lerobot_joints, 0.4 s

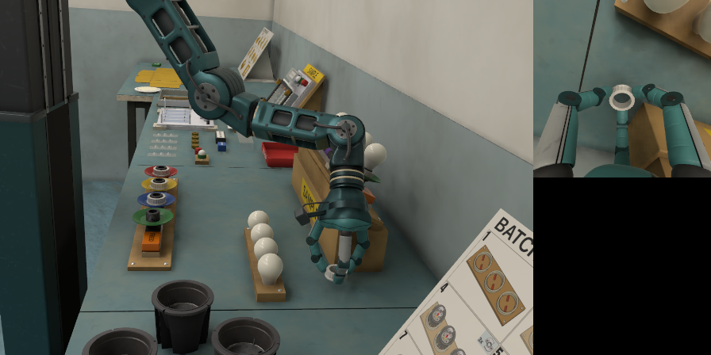R joints 16 30 58 -39 -76 -103, 526 -203 836, 0 0 -100, -4 100 0, 34, tips 0 -25 152, 22 13 152, -22 13 152. Torso joints 756. Base. Camera 407 -1066 1318, -2 94 -34, 100 5 7
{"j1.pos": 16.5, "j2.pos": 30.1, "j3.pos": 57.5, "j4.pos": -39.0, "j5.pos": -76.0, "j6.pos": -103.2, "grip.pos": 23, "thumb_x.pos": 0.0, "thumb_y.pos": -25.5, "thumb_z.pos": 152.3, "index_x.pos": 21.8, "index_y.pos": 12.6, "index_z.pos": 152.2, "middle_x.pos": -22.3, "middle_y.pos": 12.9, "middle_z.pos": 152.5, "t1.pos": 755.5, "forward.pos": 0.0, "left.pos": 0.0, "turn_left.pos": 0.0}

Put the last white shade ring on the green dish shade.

{"j1.pos": 16.4, "j2.pos": 29.9, "j3.pos": 75.7, "j4.pos": -37.6, "j5.pos": -90.3, "j6.pos": -114.5, "grip.pos": 13, "thumb_x.pos": 0.0, "thumb_y.pos": -19.3, "thumb_z.pos": 150.5, "index_x.pos": 14.4, "index_y.pos": 7.9, "index_z.pos": 149.5, "middle_x.pos": -13.3, "middle_y.pos": 7.9, "middle_z.pos": 149.5, "t1.pos": 755.5, "forward.pos": 0.1, "left.pos": 0.0, "turn_left.pos": 0.0}
